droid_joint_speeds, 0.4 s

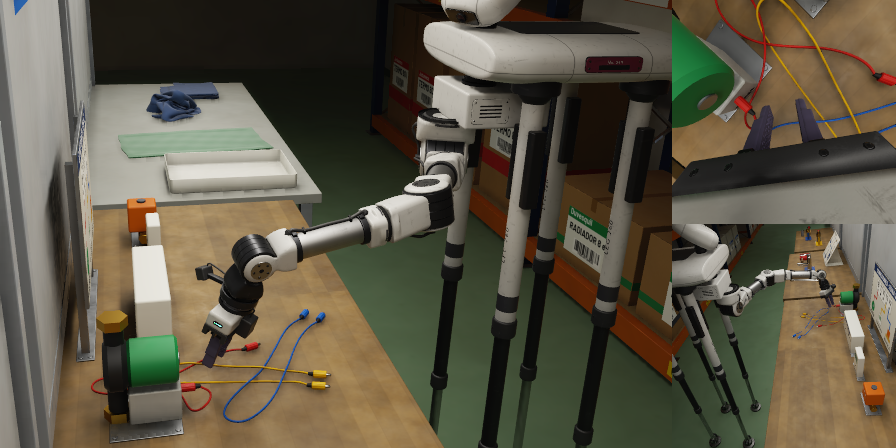R joints -69 93 101 61 -114 -67 48, 814 369 85, 30 -20 -93, -57 -82 0, 32. Torso joints 664. Base. Camera 947 1643 848, -25 -90 -37, -97 25 4

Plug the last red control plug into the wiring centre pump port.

[0.02, -0.08, -0.13, -0.02, -0.01, -0.29, 0.68, 0.71, 0.000, 0.000, 0.000, 0.000]
